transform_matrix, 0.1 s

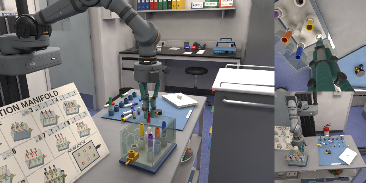R 661 25 140, 0 0 -100, -98 -18 0, 15. Base. Camera 965 -757 509, -39 87 -31, 92 40 -3
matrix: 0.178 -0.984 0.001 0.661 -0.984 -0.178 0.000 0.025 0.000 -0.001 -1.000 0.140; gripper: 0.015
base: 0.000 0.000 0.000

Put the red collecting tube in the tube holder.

matrix: 0.178 -0.984 0.004 0.662 -0.984 -0.178 0.001 0.025 0.000 -0.004 -1.000 0.122; gripper: 0.009
